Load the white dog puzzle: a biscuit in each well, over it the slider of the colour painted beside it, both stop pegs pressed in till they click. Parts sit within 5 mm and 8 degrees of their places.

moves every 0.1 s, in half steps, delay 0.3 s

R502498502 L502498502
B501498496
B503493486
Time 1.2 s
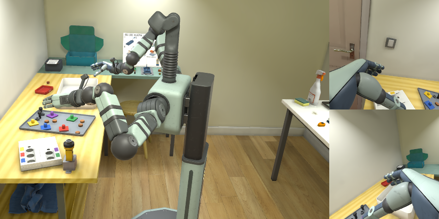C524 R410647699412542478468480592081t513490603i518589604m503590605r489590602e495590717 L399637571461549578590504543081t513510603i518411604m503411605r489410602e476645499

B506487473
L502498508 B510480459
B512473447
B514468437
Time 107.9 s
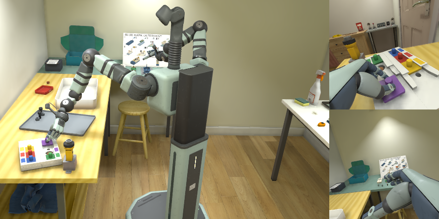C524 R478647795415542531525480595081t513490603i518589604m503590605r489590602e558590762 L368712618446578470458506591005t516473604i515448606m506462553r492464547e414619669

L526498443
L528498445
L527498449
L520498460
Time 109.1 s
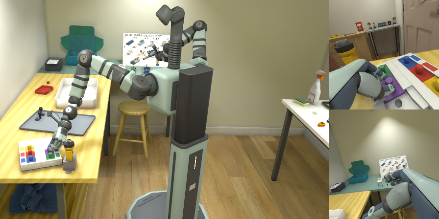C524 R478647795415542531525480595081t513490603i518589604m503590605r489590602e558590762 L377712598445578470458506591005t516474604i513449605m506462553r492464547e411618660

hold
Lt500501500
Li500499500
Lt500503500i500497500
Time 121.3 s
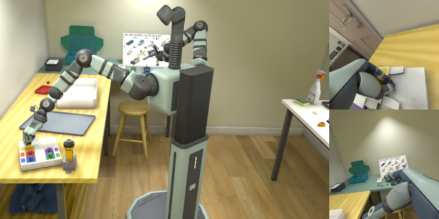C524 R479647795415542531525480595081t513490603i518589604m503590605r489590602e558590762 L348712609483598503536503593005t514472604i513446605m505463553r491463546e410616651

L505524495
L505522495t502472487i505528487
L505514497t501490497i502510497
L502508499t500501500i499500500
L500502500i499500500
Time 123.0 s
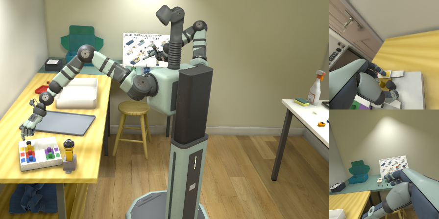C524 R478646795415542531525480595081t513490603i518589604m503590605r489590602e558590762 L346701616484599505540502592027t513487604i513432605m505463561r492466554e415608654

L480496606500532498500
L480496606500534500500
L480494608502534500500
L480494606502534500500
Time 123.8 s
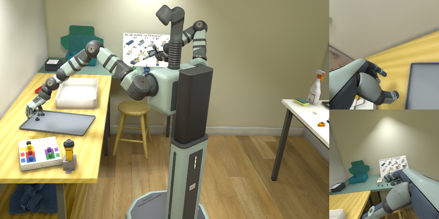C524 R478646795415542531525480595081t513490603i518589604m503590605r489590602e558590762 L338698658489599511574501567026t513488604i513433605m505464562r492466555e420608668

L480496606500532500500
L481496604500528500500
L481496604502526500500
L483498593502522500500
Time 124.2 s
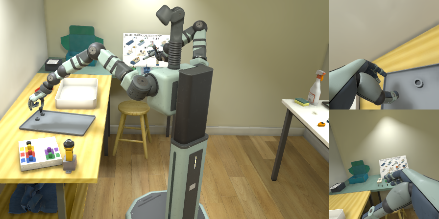C524 R478646795415542531525480595081t513490603i518589604m503590605r489590602e558590762 L334697684493599513589500545026t513488604i513433605m505464562r492466555e421614676

L485502577500516500500
L491508555500510500500
L496514534
L498510516
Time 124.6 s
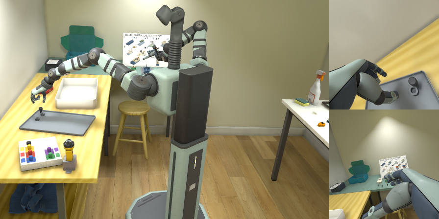C524 R478647795415542531525480595081t513490603i518589604m503590605r489590602e558590762 L330697702495599515595500531026t513488604i513433605m505464562r492466555e420620680

L501502502
hold
hold
hold
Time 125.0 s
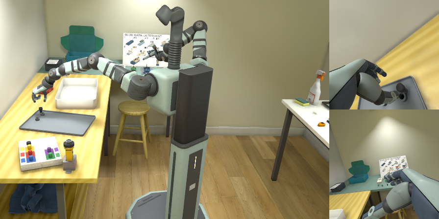C524 R478647795415542531525480595081t513490603i518589604m503590605r489590602e558590762 L329700709496599514596500528026t513488604i513433605m505464562r492466555e419627682

hold
L501518502t500497500i500503500
L503538505502500500500t500495500i500505500
L503548505i500505500
L501542502t499496500i500505500
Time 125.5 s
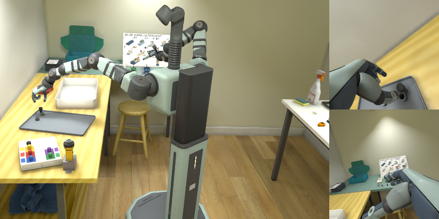C524 R478647795415542531525480595081t513490603i518589604m503590605r489590602e558590762 L329700709496599515596500528026t513488604i513434605m505464562r492466555e418628682

L502534500t499496500i500505500
L502524499i500505500
L502510499t500496500i500505500
Lt500496500i500505500
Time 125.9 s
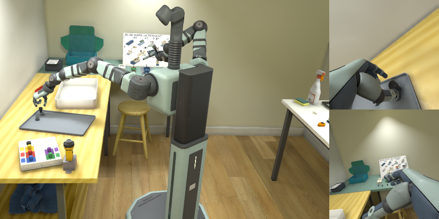C524 R478647795415542531525480595081t513490603i518589604m503590605r489590602e558590762 L329709710496599515596500529018t513482604i513440605m505464562r492466555e417635682

Lt500496500i500505500
Lt500496500i500505500
Lt500498499i500503499
Lt501492498i502509497m500500499r500500499
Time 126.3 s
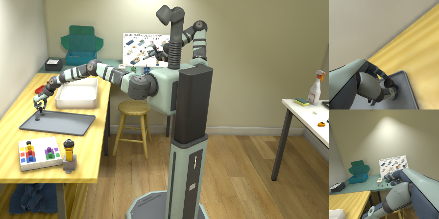C524 R478647795415542531525480595081t513490603i518589604m503590605r489590602e558590762 L329712710496599516596500529011t513478604i513445606m505464562r492466555e417636682

Lt501485496i502515495m500500497r500500497
Lt502483495i503516494
Lt502482495i503516494m500500497
L502494499m500500497r500500498
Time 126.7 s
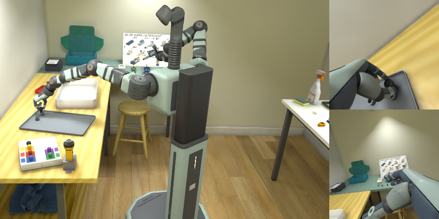C524 R478647795415542531525480595081t513490603i518589604m503590605r489590602e558590762 L329712710496599516596500529009t513477604i513448605m505464562r492466555e417636682

L502474499r500500498
L505452495500498502500m500500497r500500498
L514434477500494502500
L524430452500488500500m500500497r500500498
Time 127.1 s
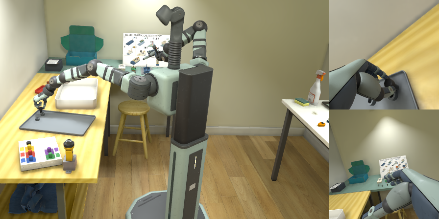C524 R478647795415542531525480595081t513490603i518589604m503590605r489590602e558590762 L329711710496599516596500529008t513476604i514448605m506464558r492466552e417636682

L535448426500482498500
L542476405500478500500
L547496394500476500500m500499499r500499499e518446486
L547500394500474500500
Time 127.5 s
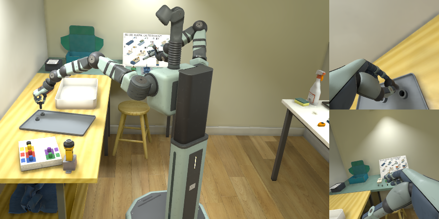C524 R478647795415542531525480595081t513490603i518589604m503590605r489590602e558590762 L332698704494599515594500534008t513476604i514448605m506463554r492466549e421619681

L546502396500472500500
L546502396500470498500t503483495r499499499
L549502395500468498500
L546500396498468500500
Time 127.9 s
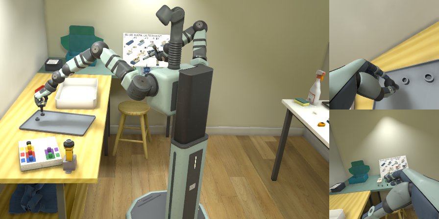C524 R478647795415542531525480595081t513490603i518589604m503590605r489590602e558590762 L341697682491599514586500550008t513476604i514448605m506463553r492465548e425608677

L546500396498470500500
L546500396500470500500
L546500398500470500500
L547502394500468500500e497488472
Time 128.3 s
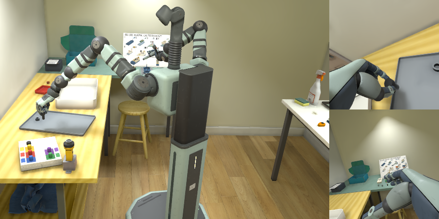C524 R478646795415542531525480595081t513490603i518589604m503590605r489590602e558590762 L349698663489599512575500567008t513476604i514448605m506463553r491464547e426603672

L546502396500470500500
L548500396500472500500
L546500398500476500500
L545502400499478498500
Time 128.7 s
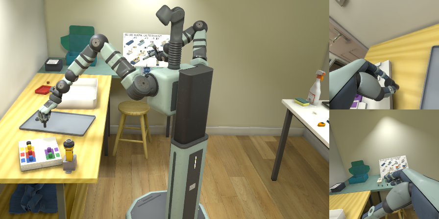C524 R478646795415542531525480595081t513490603i518589604m503590605r489590602e558590762 L359698637486599509555500583008t513476604i514448605m506463553r491464547e425598663

L540504411498482500500
L535506426500486500500
L526512447500492500500
L517514465
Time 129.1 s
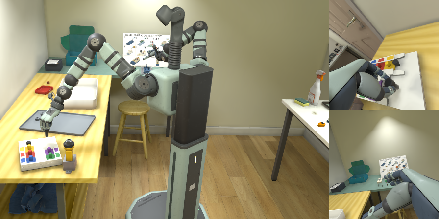C524 R478646795415542531525480595081t513490603i518589604m503590605r489590602e558590762 L367699618486599507542500591008t513476604i514448605m506463553r491464547e424596656

L508510483
hold
L502500500
L504498499
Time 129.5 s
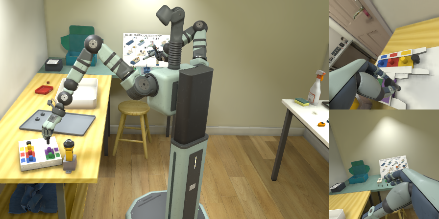C524 R478646795415542531525480595081t513490603i518589604m503590605r489590602e558590762 L372701606485599506535500593008t513476604i514448605m506463553r491464547e422597649

L502500499
L503506495502500499500
L502516492505500497500t503483494
L501518494
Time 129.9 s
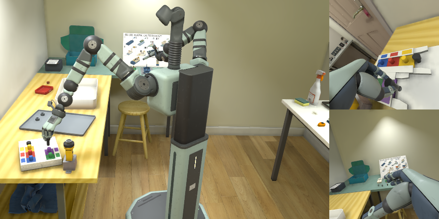C524 R478647795415542531525480595081t513490603i518589604m503590605r489590602e558590762 L373702606485599506536500593008t513476604i514448605m506463553r491464547e421597649

L501514496
L502512500
L504510501
L504510501
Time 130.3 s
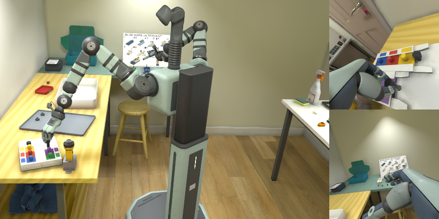C524 R478646795415542531525480595081t513490603i518589604m503590605r489590602e558590762 L372705604487599508536497593008t514476604i514448605m506463553r491464547e419599647

L502510499
L502506499
L502502500
hold
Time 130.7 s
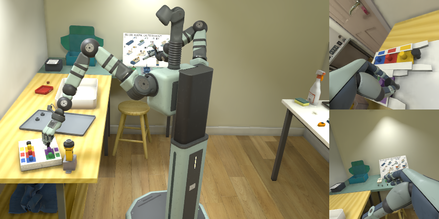C524 R478647795415542531525480595081t513490603i518589604m503590605r489590602e558590762 L373708605487599508536497593008t514476604i514448605m506463553r491464547e418601646

hold
L502508499t503479493i502520492
L504516499t504468485i505531483
L504522499t505463481i507535479
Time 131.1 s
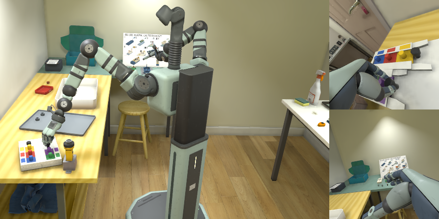C524 R478646795415542531525480595081t513490603i518589604m503590605r489590602e558590762 L372708604486599508536497593008t514476604i514448605m506463553r491464547e418602646

L504522499t504463480
L504526499i508535479
L504530499t503464481i508536478
L504530499
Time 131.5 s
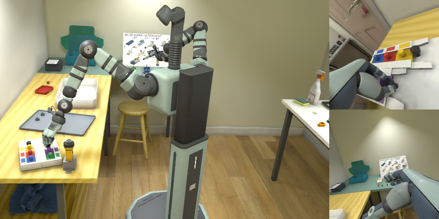C524 R478647795415542531525480595081t513490603i518589604m503590605r489590602e558590762 L373710604486599508536498593007t515475604i513448605m506463553r491464547e417603646

hold
hold
hold
L502514499t500472487i506529485
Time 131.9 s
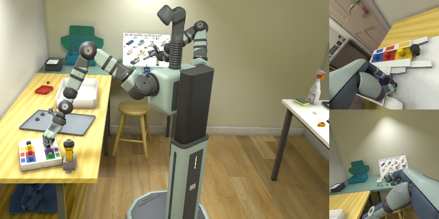C524 R479647796415542531525480595081t513490603i518589604m503590605r489590602e558590762 L373712604485599507536499593006t517474604i513448605m506463553r491464547e415605646

L502506499t500490497i502511497
L502502499t500501500i500499500
L502500499
hold
